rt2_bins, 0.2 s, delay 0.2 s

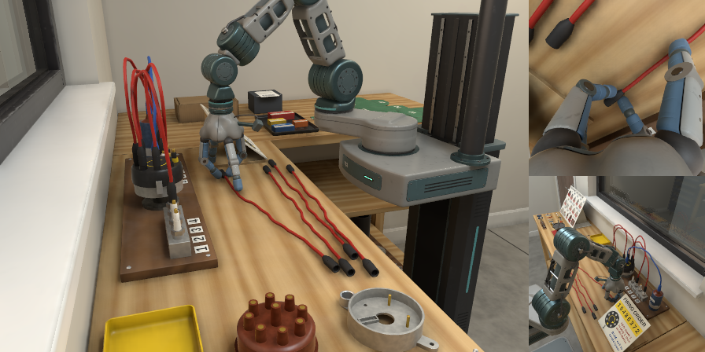R 485 -99 877, 0 -3 -100, 100 6 0, 9, tips 0 -14 156, 108 0 151, 0 15 156, -102 0 154. Base. Camera 755 963 1283, -32 -88 -36, -94 34 -2

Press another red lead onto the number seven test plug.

0 128 128 128 128 128 128 218 128 125 129 131 128 125 128 131 129 126 128 127 128 128 128
